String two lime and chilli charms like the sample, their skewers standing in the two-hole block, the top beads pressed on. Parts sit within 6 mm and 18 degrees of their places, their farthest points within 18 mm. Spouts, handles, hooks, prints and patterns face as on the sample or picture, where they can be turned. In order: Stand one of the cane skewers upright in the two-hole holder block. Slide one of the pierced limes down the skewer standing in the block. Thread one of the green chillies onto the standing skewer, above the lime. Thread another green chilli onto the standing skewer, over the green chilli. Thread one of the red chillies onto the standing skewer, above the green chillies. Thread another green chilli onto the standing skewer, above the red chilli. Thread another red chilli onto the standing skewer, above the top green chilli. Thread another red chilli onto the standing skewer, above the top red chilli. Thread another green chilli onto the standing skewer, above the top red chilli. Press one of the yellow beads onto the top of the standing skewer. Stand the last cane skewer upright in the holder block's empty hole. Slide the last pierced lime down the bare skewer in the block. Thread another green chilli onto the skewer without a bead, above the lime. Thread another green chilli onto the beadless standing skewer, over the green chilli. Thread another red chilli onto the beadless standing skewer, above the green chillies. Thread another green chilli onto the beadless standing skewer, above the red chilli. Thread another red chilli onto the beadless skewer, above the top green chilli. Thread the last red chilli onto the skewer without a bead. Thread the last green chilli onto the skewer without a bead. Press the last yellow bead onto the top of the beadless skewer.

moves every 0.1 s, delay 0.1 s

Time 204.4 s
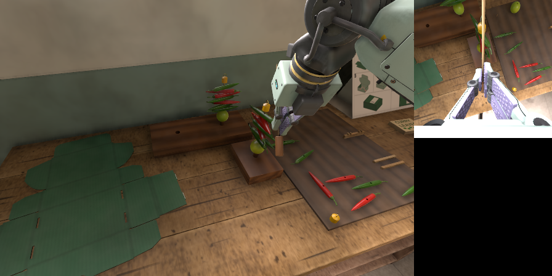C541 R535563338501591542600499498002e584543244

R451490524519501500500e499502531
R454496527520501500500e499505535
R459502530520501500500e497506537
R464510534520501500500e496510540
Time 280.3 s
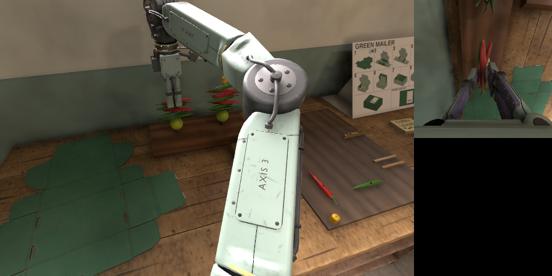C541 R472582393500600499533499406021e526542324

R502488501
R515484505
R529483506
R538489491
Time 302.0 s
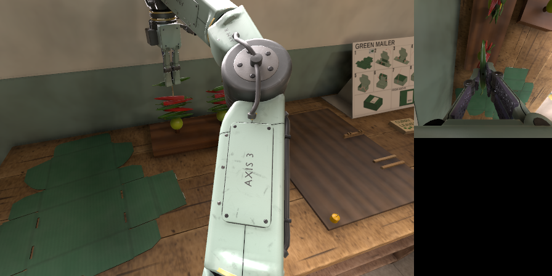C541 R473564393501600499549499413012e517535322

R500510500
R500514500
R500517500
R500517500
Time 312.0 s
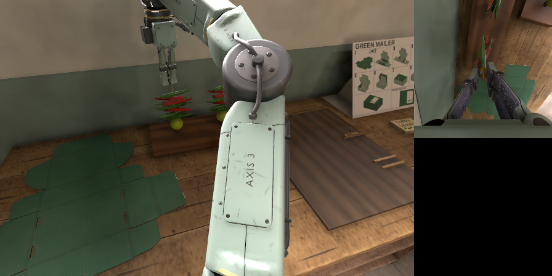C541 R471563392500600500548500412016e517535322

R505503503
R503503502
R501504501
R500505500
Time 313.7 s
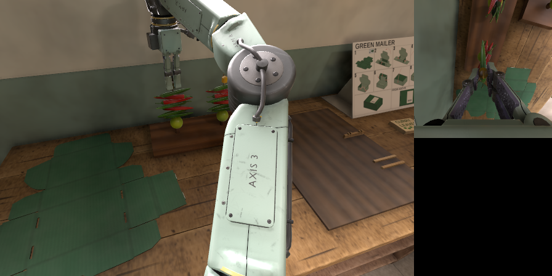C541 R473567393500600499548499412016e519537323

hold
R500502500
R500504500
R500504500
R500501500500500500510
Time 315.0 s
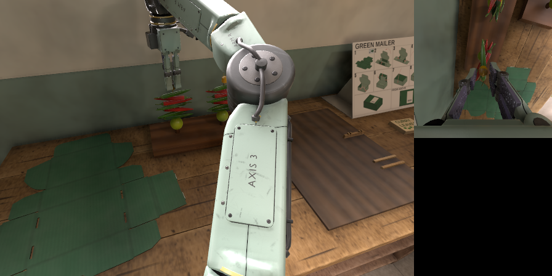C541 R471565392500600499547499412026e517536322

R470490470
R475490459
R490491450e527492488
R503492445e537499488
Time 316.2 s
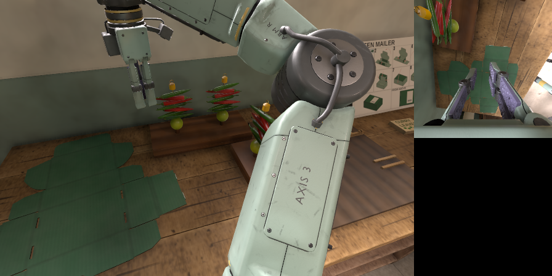C541 R462558354500600500548500412026e535530312

hold
hold
hold
hold
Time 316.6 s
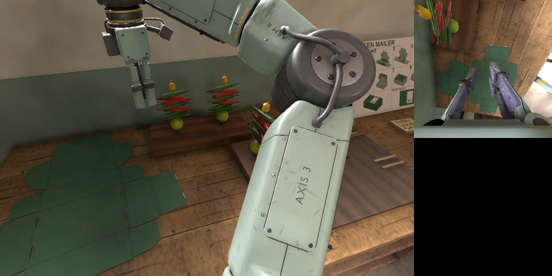C541 R462558354500600500548500412026e535530312

hold
hold
hold
hold
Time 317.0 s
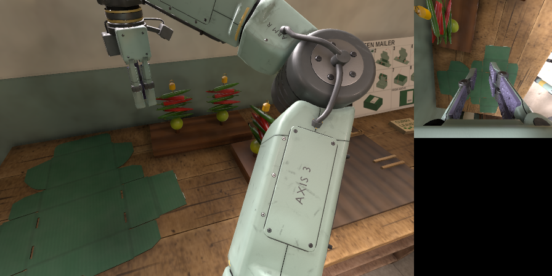C541 R462558354500600500548500412026e535530312

done
